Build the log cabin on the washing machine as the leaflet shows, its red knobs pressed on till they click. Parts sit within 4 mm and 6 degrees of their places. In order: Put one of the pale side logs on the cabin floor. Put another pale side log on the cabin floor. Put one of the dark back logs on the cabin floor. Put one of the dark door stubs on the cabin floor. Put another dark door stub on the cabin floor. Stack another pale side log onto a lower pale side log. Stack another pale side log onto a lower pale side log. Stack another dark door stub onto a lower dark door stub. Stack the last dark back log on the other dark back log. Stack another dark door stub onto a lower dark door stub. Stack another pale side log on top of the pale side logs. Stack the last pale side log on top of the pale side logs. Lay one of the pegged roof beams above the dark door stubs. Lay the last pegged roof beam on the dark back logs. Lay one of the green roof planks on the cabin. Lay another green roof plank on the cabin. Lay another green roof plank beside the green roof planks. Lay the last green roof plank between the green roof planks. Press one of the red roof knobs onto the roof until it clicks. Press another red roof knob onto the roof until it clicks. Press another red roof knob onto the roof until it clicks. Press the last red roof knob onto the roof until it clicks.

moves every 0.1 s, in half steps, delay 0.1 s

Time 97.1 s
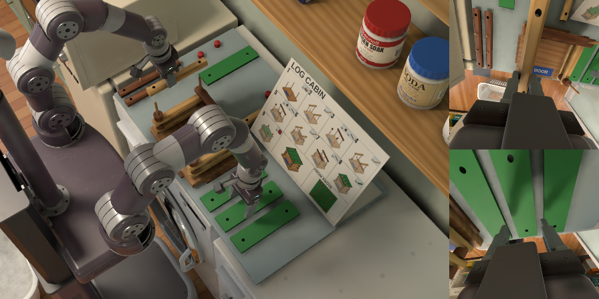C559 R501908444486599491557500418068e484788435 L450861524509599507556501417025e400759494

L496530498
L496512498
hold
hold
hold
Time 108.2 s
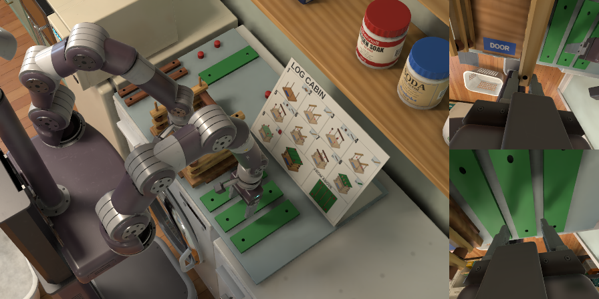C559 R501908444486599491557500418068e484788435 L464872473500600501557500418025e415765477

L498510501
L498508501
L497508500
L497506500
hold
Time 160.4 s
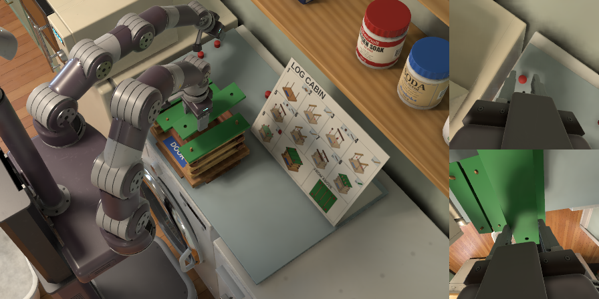C559 R469855488493600503557506418057e447761435 L484906609526588540584500445034e429824539

R483568514486500508500
R494566502491500504500
R498550497497500502500
R499534496
R499516496
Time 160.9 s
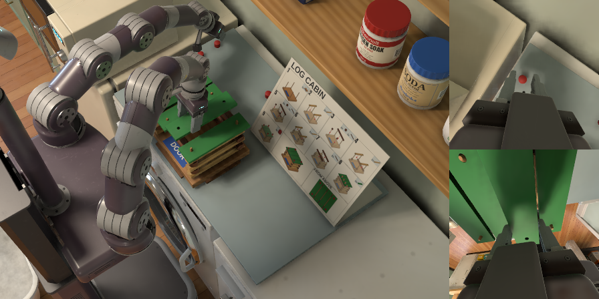C559 R464871494486599491557500418057e451771449 L484906609526588540584500445034e429824539

hold
R499498498
hold
hold
R498502497
R498506497
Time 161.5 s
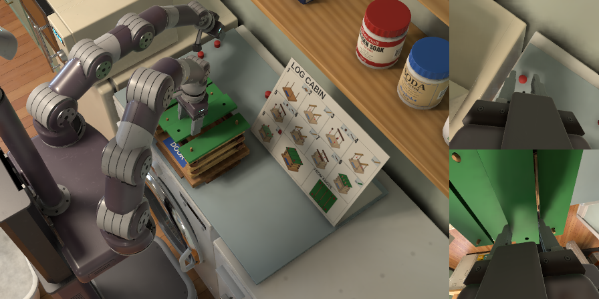C559 R464873494486599491557500418057e451772450 L484906609526588540584500445034e429824539

R498508497
R500508497
R500508497
R500508497
hold
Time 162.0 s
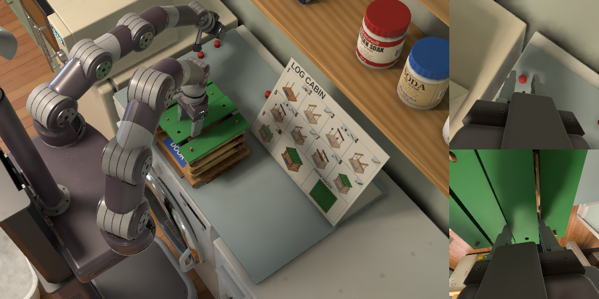C559 R464876494486599491557500418057e451773451 L484906609526588540584500445034e429824539

hold
hold
R498498497500500500511
hold
hold
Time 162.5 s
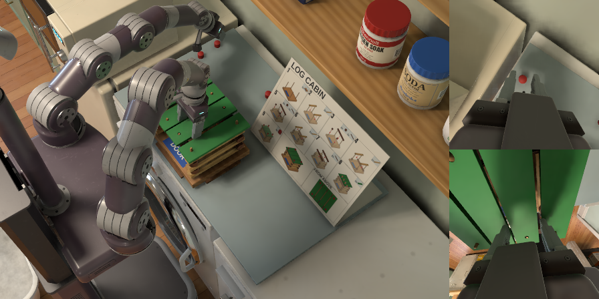C559 R464876494486599491557500418068e452774451 L484906609526588540584500445034e429824539

hold
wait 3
L499512496
L499528496
L500538497
L500534497
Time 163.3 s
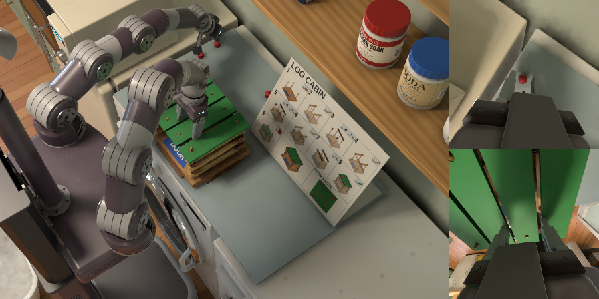C559 R464876494486599491557500418068e451774451 L484909609526588540584500445034e429827539

L498528497
L498518497
hold
L500500497
L500496497
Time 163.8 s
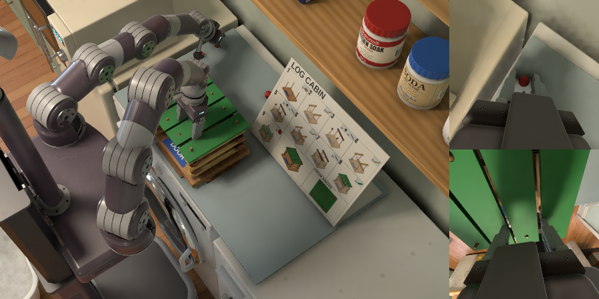C559 R464876494486599491557500418068e451774451 L484916609526588540584500445034e429833539

L499498496500500500466
hold
hold
L499496498
hold
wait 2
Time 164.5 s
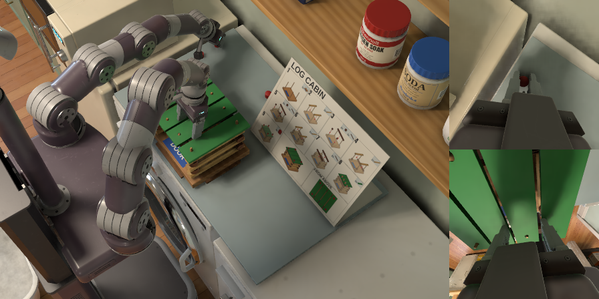C559 R464876494486599491557500418068e451774451 L484916609526588540584500445021e429834539

R500482497 L498480494
R502466496 L497458492
R505452489 L497424492
R511450478 L495402486
R530458452502500499500 L495382476
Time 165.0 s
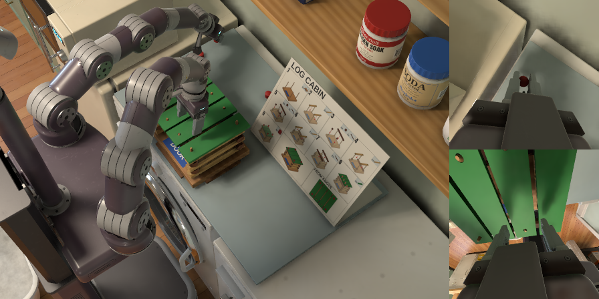C559 R465869493486599491557500417068e451771449 L484906609526588540584500445021e429825539

R551472423502500496500 L493374466
R566488402504500492500 L491374453
R571498396504500492500 L488376442
R570506394504500492500 L488384430498510504500
R571508396503500490500 L486392422495522506500
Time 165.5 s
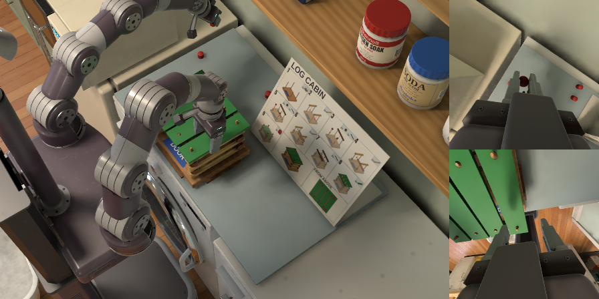C559 R478865474490599494556501417068e453763434 L482878599527587541584500445021e425796531

R573512395505500489500 L485400413493540507500
R573514395505500489500 L486408404492554510500
R571518396503500490500 L485416396493564507500
R571518399503500490500 L484426387492566506500
R561516410503500493500 L482442381494566502500
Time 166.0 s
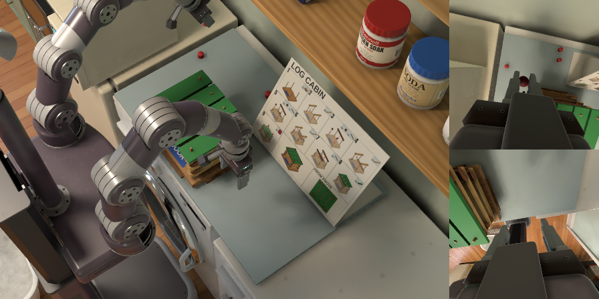C559 R498869445497600499556501417068e458761421 L478852574535591524553502415021e415773517

R551514423501500494500 L480460375494566499500
R535510446 L481494376497564495500
R520508466 L483528385498562494500
R508504484 L485566413499556491500
R504500495 L490588441499546491500
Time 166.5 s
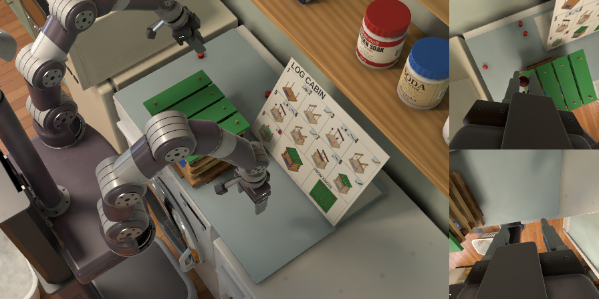C559 R508872430500600501556501417068e465763414 L474850544544590501501501400021e404763504

L494590467500530493500
L497572485500514497500
L497550495
L495532496
L496514498502500499500
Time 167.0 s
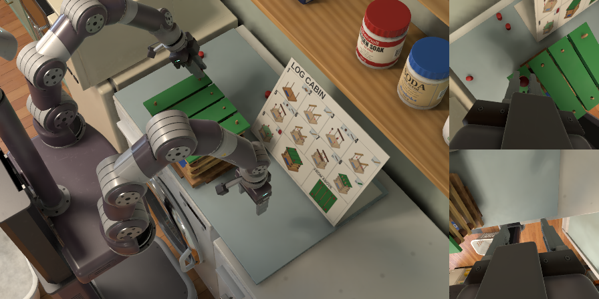C559 R509872430500600500556500417068e465763414 L473869538546589492482501402021e408771508

hold
hold
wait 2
L498500501
hold
hold
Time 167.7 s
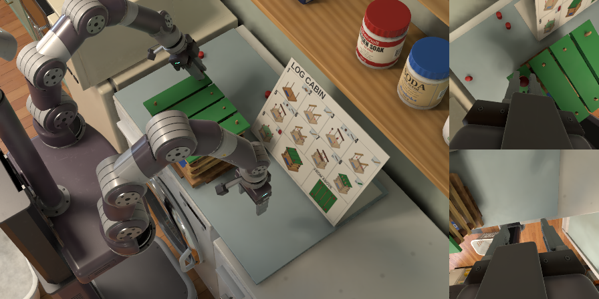C559 R509872430500600500556500417068e465763414 L473870538546588493482501402021e409772508

hold
L497500500
L498504501
L497508502500502500500
L496510501
L497512500
L499510498
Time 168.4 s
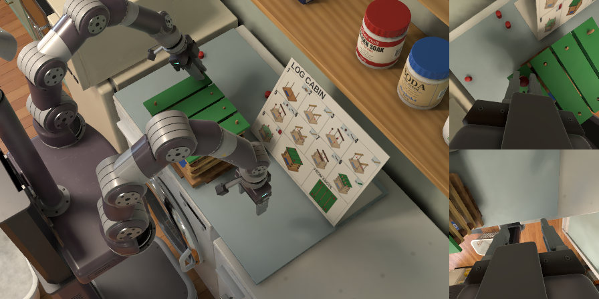C559 R509872430500600500556500417068e465763414 L473872538546588492481501402021e409773509

L498508501
L498504501
hold
hold
L498502501
L498506501
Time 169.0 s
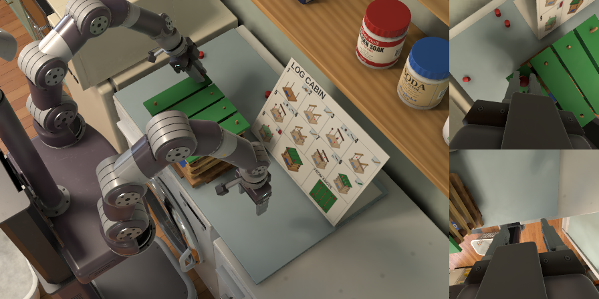C559 R509872430500600500556500417068e465763414 L473874538546588492481501402021e410774510

L498510501
L498510501
hold
hold
L497502502
